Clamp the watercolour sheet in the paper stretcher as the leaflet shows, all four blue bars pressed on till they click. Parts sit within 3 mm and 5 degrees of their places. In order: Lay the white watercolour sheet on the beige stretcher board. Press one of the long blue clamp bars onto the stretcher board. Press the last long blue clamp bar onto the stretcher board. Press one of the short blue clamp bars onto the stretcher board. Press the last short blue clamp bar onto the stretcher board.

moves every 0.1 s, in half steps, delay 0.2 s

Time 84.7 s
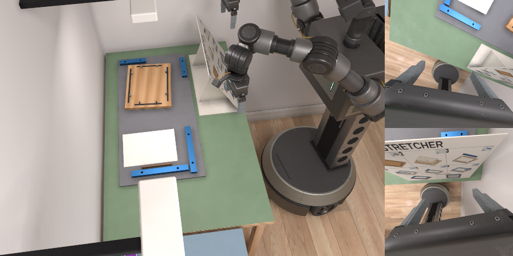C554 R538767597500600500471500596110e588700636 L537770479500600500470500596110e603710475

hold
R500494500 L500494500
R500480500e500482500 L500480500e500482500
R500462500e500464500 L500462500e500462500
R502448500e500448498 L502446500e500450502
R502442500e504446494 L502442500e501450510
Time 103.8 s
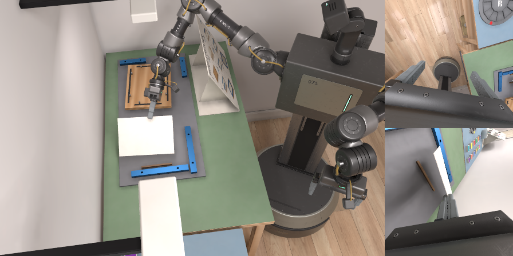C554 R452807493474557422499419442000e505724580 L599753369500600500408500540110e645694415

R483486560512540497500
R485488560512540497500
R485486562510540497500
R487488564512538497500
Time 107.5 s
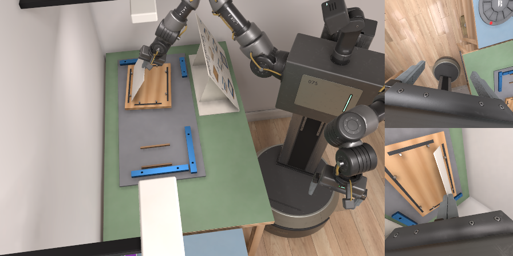C554 R442804562453584526412452497000e510695557 L599753369500600500408500540110e645694415

hold
R500498500500500500504
R516510500
R530522501
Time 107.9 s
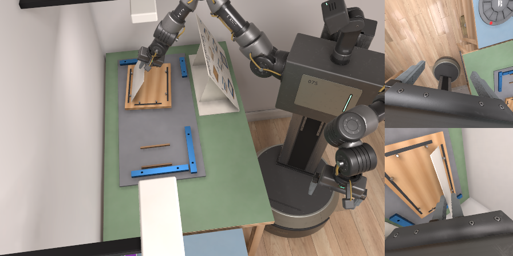C554 R440805562453584526412452497017e509696557 L599753369500600500408500540110e645694415

R540534501
R545538503
R545542503
R544544501
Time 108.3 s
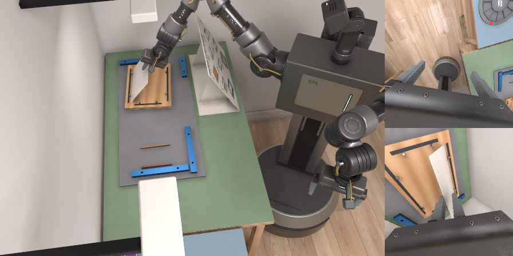C554 R446809562453584526412452497017e509697558 L599753369500600500408500540110e645694415

R540548501
R536550502
R528548503
R524546501
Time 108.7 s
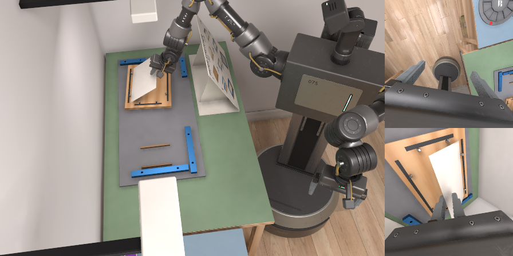C554 R454818562453584526412452497017e506702561 L599753368500600500408500540110e645694415

R518542500
R516538500
R512534501
R510530501
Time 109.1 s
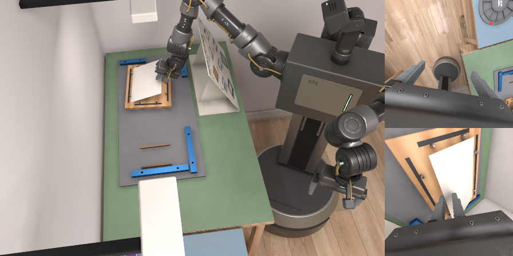C554 R458827563453584526412452497017e502708562 L599753369500600500408500540110e645694415

R506524501
R506520499
R508514499
R512510501
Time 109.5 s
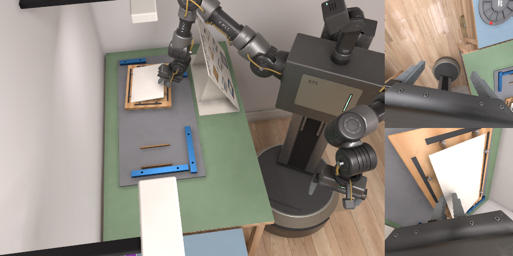C554 R460833563453584526412452497017e499712563 L599753369500600500408500540110e645694415

R518504500
R518500500
R512498501
hold
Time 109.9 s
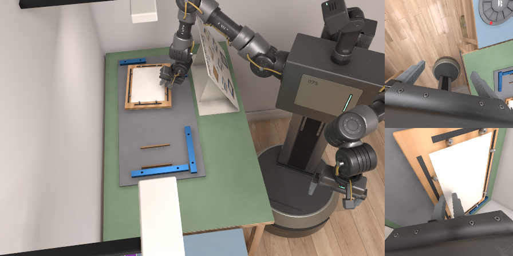C554 R463834563453584526412452497017e499713563 L599753369500600500408500540110e645694415

hold
hold
R508470499
R516442496500498498500
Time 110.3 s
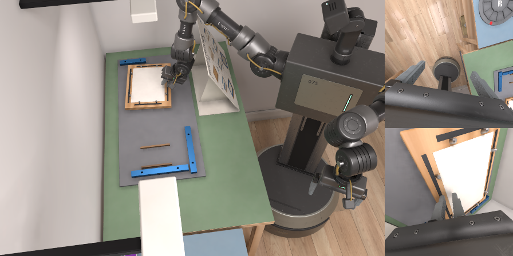C554 R463834563453584526412452497017e499713563 L599753369500600500408500540110e645694415

R519426472503488494500
R518436444505478487500
R509462418508470483500
R500490407510466481500e481486440
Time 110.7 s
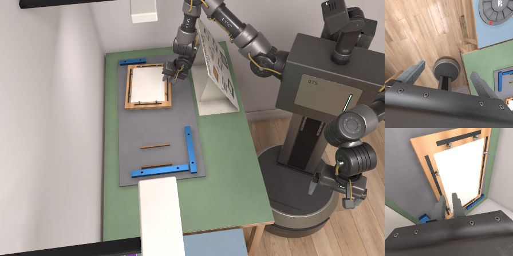C554 R467823558454586524411456490017e505702560 L599753369500600500408500540110e645694415

R495506404510464481500e468500435
R493508404510464481500e469506439
R495504404510464481500
R497504404508464481505
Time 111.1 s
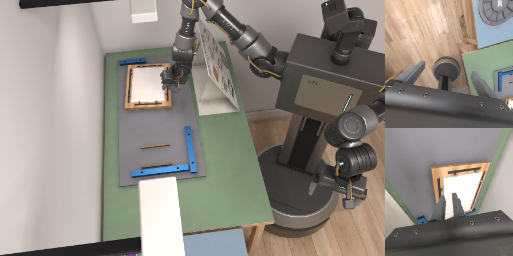C554 R466822540461590520411469466017e501701548 L599753368500600500408500540110e645694415

R497504402508462481500
R497506404506462481511
R495504404506462481500
R495504404504462483507e483508444
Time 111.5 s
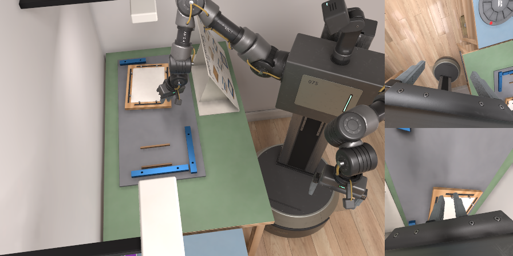C554 R465823521468593516420482443028e496703538 L599753368500600500408500540110e645694416

R497502404504462483500
R497504404504462483507
R497504402502462484500
R495504404500462484504
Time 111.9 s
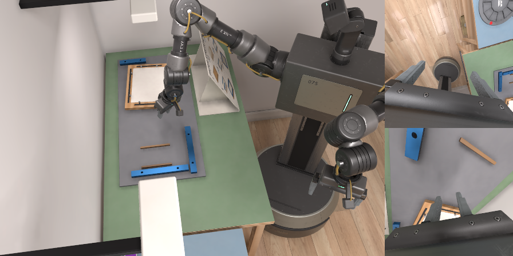C554 R465823503476596512435493424042e493704526 L599753369500600500408500540110e645694416

R495502406500460484500
R495502406500460486500
R497504404500460486500
R497504402498460486500e492522445
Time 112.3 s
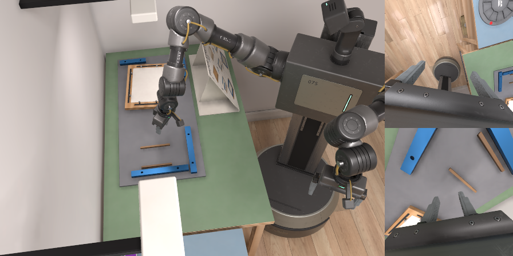C554 R464824484483598508457500410046e491707515 L599753369500600500408500540110e645694416

R497504404498460486500e492524449
R495502404496460486500e491530453
R497504406496460486500e494530448
R497506406496460486500e497530442
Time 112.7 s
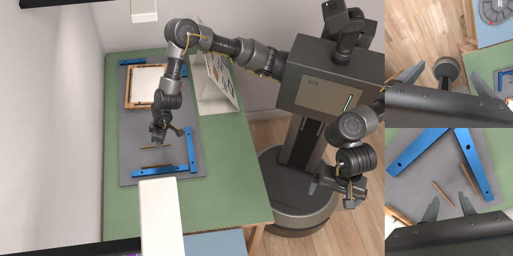C554 R463825465491600504483503401046e490712503 L599753368500600500408500540110e645694415

R498518410497462488500
R497532420497468490500
R498546450497480494500
R498548480
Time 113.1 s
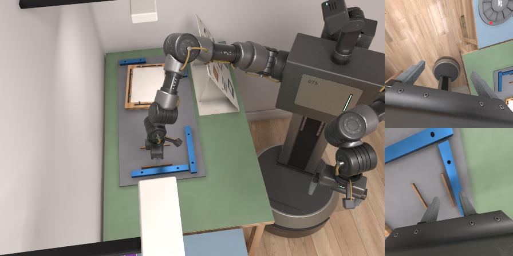C554 R462828448499600501509501400046e490718490 L599753368500600500408500540110e645694415

R500536500498498500500
R500520502
hold
hold
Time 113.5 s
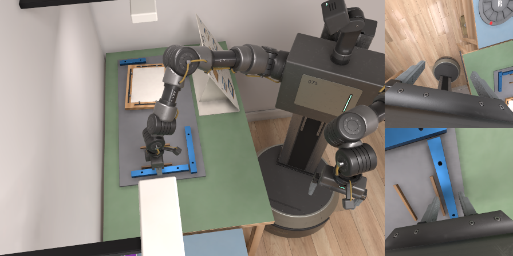C554 R462836445500600500513500401046e489724487 L599753369500600500408500540110e645694415

hold
hold
hold
R502512496
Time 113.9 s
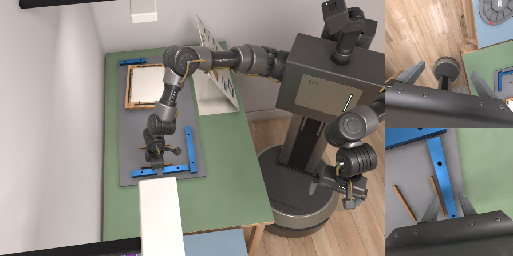C554 R462836445500600500513500401046e489724487 L599753368500600500408500540110e645694415

R503524492
R505530487
R503526488
R503520492
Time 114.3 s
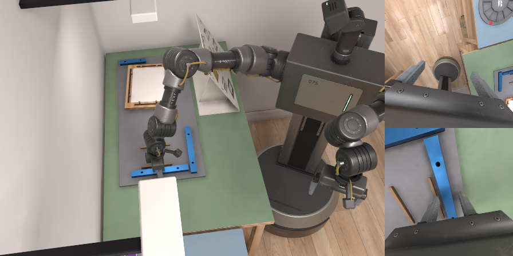C554 R462839444500600500512500401046e488726485 L599753368500600500408500540110e645694415

R501510494
R502506496
hold
hold
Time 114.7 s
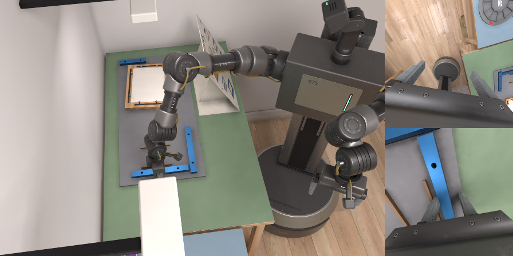C554 R463842443500600500512500401046e488729483 L599753369500600500408500540110e645694415

R500498500500500500460
R500498500500500500460
R500500500498500500460
hold
R500500498500500500468
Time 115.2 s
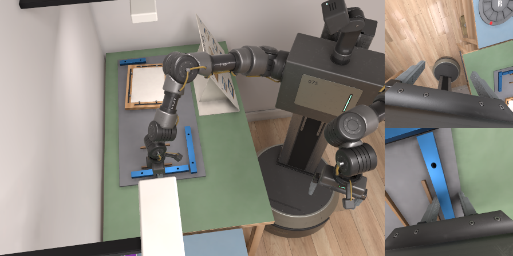C554 R463842443500600500512500401039e488729483 L599753369500600500408500540110e645694415

hold
R500494500
R502472500
R500442504
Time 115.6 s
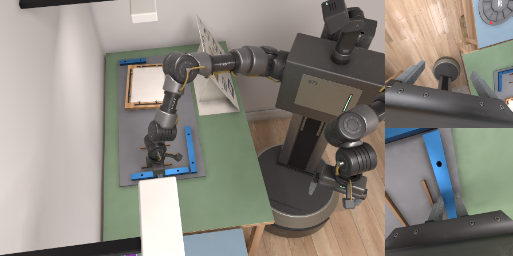C554 R463842442500600500512500401025e488729483 L599753368500600500408500540110e645694415

R494418519500494500500
R487414542500486500500e501446562
R476440573500476500500e489464580
R469472598500468498500
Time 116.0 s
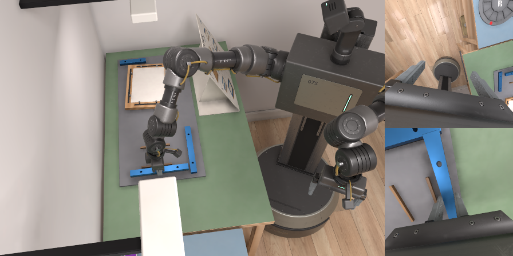C554 R462831445500600500515500401025e489719490 L599753368500600500408500540110e645694415

R462496611500464498500
R462500611500462500500
R464500611502462502500
R465498613502462502500
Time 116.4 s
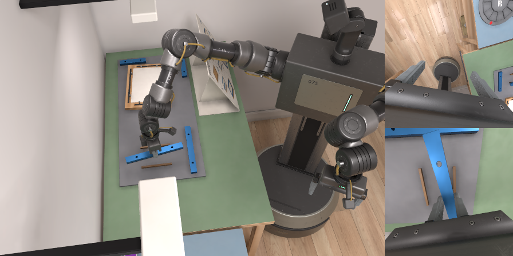C554 R456825463501600499535499406025e486716507 L599753369500600500408500540110e645694415

R465498613502462500500
R463500613500462500500
R463500613500462500500
R463500613500462500500
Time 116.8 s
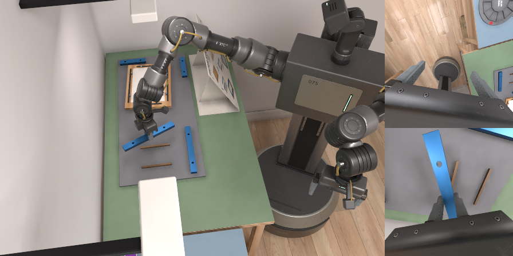C554 R449825484500600500558500419025e486715521 L599753368500600500408500540110e645694415

R464498611502462500500
R464498611502462502500
R464498611500462502500
R462500611500462500500
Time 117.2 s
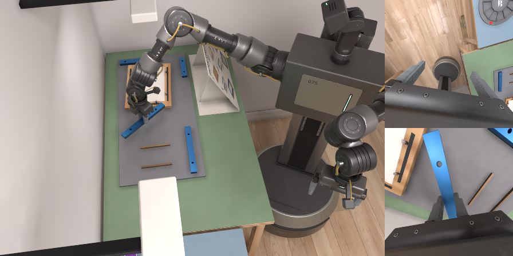C554 R441825506501600500577499436025e487715531 L599753369500600500408500540110e645694415

R463500613500462500500
R463500613502462500500
R464500611500462502500
R464498611500462502500
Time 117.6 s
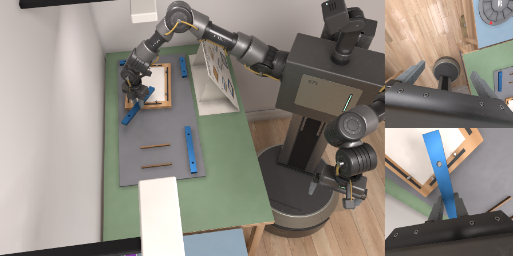C554 R434826528500600499591499458025e487717538 L599753369500600500408500540110e645694415

R464498611500462502500
R464500611502462500500
R464504607502464500500
R467510598500466500500
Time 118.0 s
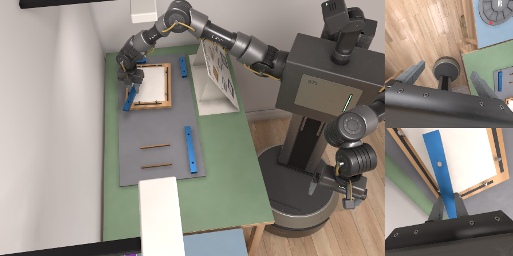C554 R427826550500600499599500483025e486722544 L599753369500600500408500540110e645694415

R478522569500476500500
R488530538500488502500
R497526510
R500516502
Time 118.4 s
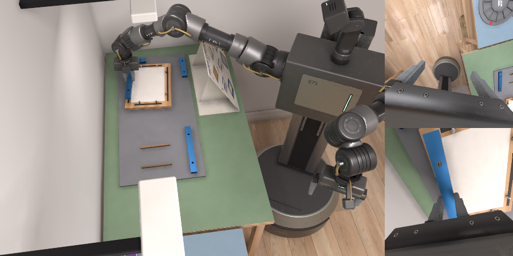C554 R422829566501600499600499503025e484732549 L599753369500600500408500540110e645694415

R502506500500500500500
hold
R500498500
hold
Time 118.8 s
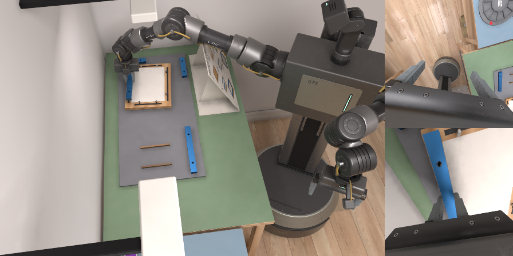C554 R421832567500600500600500504025e483734549 L599753368500600500408500540110e645694415

hold
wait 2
R502496500
hold
hold
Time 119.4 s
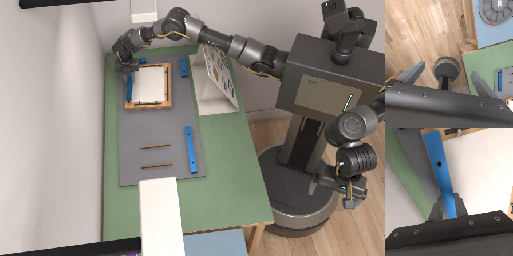C554 R421832567500600500600500504025e483734549 L599753369500600500408500540110e645694415

hold
hold
R502502498
R504504496502498500500
R504506496
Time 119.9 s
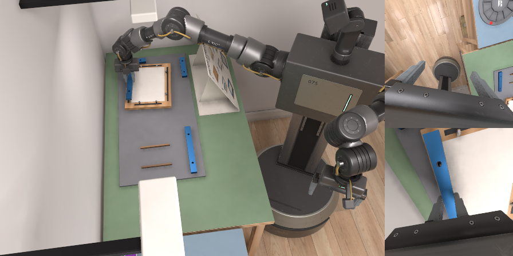C554 R421832567500600500600500504025e483733549 L599753369500600500408500540110e645694415

R502508498
R500510500
R500510500
R500510500
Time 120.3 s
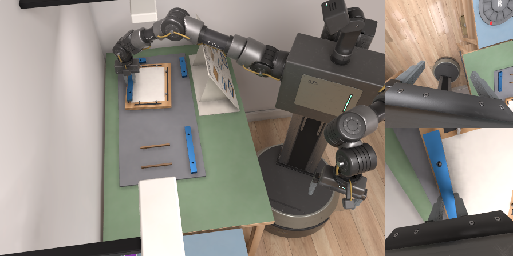C554 R422834566500600500600500504025e483734548 L599753368500600500408500540110e645694415

R500510500
R502512500
R502510500
R500510500
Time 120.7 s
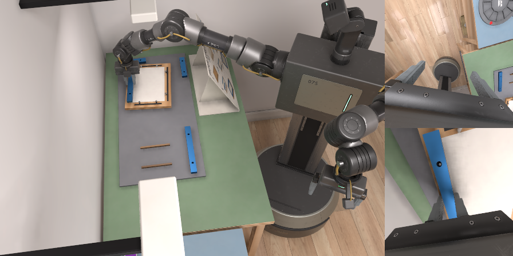C554 R422836566500600500600500504025e483736549 L599753369500600500408500540110e645694415

R500508500
R500510500
R500514502
R500516502
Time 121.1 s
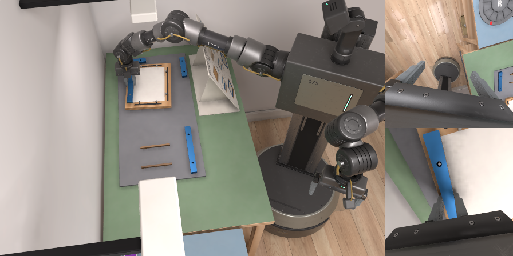C554 R422837566500600500600500505025e482737549 L599753369500600500408500540110e645694415

R500520502
R500524502
R500528502
R500530502
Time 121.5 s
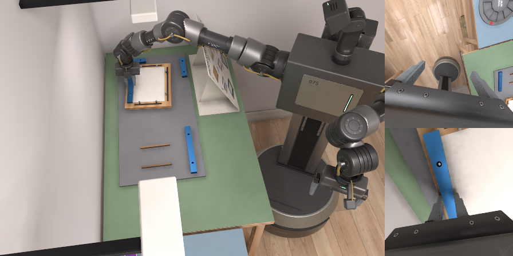C554 R422837566500600500600500505025e482738549 L600753368500600500408500540110e645694415

R496504500
R498504500
hold
hold
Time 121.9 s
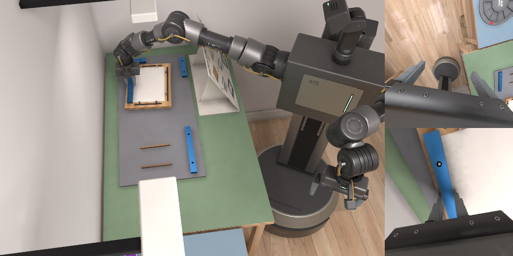C554 R422837566500600500600500505025e482737549 L599753369500600500408500540110e645694415

hold
hold
R498500500
hold
hold
hold
R500500500
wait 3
R500500500500500500519
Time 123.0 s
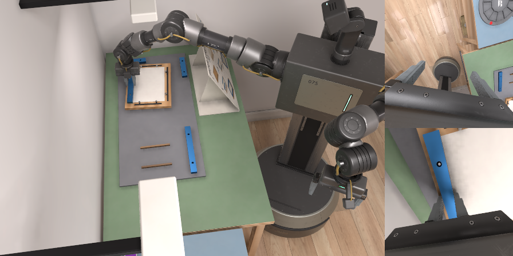C554 R422837566500600500600500505025e482737549 L599753369500600500408500540110e645694415

hold
hold
hold
hold
R502480500
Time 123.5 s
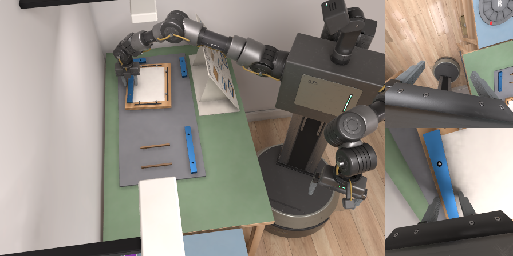C554 R422837566500600500600500505044e482737549 L599753369500600500408500540110e645694415

R502452500
R507430491500510500500
R520428478500522500500
R528448465500532500500
R533474458500538500500
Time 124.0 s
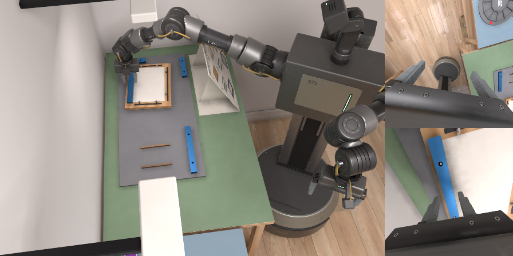C554 R422828565500600500600500501044e485727548 L599753369500600500408500540110e645694415

R533494456500542500500
R533502458500542500500
R533502456500540500500
R535500456500540500500
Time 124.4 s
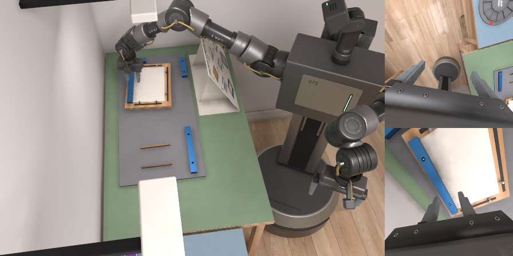C554 R428823557500600501597500475044e488719547 L599753368500600500408500540110e645694415

R535500454500542500500
R535502456500542500500
R533502456498542500500
R535502456498542500500
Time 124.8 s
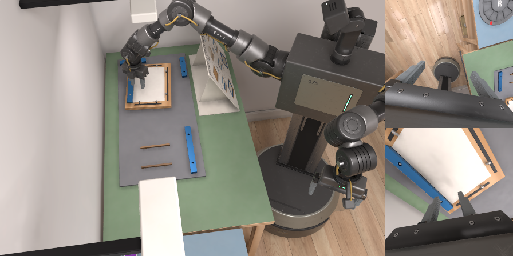C554 R435823549500600501586501449044e491714547 L599753368500600500408500540110e645694415

R535500456500542500500
R535500456500542498500
R535500456500542498500
R535502458500540500500
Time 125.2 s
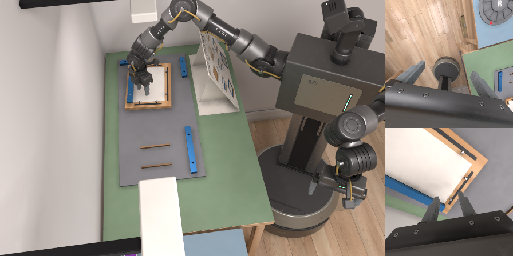C554 R442824540500600501568501427044e493712549 L599753369500600500408500540110e645694415

R535502456500540500500
R535500456500542500500
R535500456500542500500
R535502454500542500500
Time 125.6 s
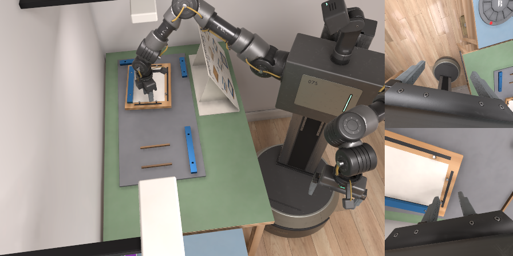C554 R448824532500600501546501411044e494711550 L599753369500600500408500540110e645694415

R533502456498540500500
R533502456498540500500
R533500458500542500500
R535500456500542500500
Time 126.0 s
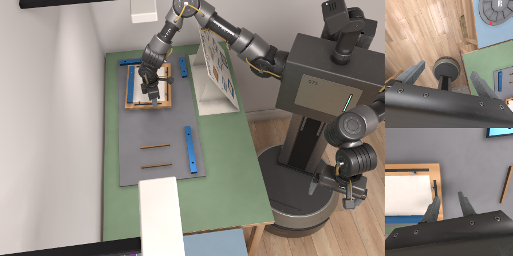C554 R455824523500600500519500402044e494712551 L599753368500600500408500540110e645694415

R535502454500542498500
R535502454500542498500
R535502456500542500500
R535502456500542500500
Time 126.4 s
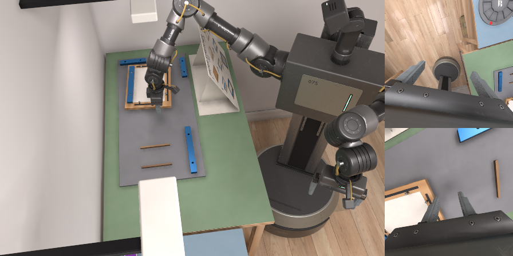C554 R462825514500600500491500400044e492713550 L599753368500600500408500540110e645694415

R535502456500542500500
R535500456500542500500
R535500456500540500500
R533500456498542500500
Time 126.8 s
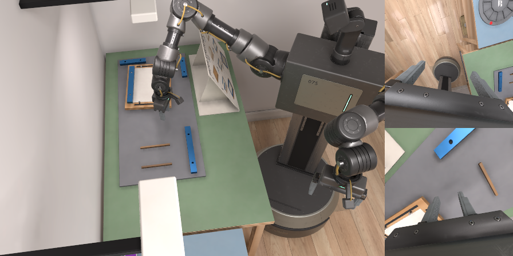C554 R468825506500600501463500407044e490715547 L599753369500600500408500540110e645694415

R535502456498542500500
R533502456498542500500
R535502456500542500500
R535502456500542498500e490502463
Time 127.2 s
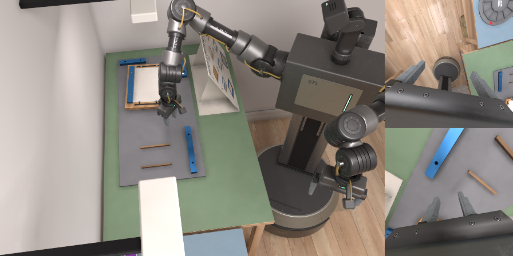C554 R475825497499600500439500421044e488718544 L599753369500600500408500540110e645694415

R535502456500542500500
R535500456500542500500
R535500456500542500500
R535500456500540498500
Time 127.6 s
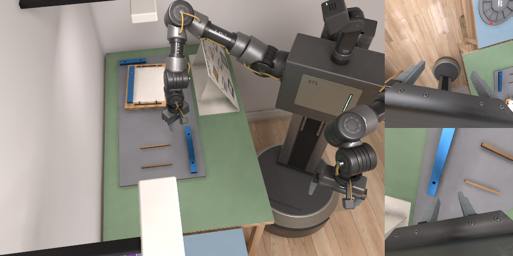C554 R482826489499600500419500441044e486718536 L599753368500600500408500540110e645694415

R533502456498540498500
R533504456498542500500
R533514456498542500500
R532528460500538500500
